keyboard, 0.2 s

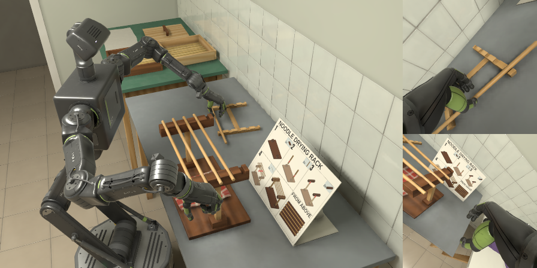R -28 834 773, -1 100 -1, 90 1 43, 50, tips 15 14 124, 23 79 125, 6 79 125, -10 40 66, -21 39 59. L 42 1117 1718, 1 100 -1, -100 1 -2, 22, tips 15 -28 124, 21 -65 126, 4 -65 125, -13 -66 122, -28 -68 109. Base. Camera 1166, -2 59 81, 100 3 0

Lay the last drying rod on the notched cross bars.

L> f11 s1 x1
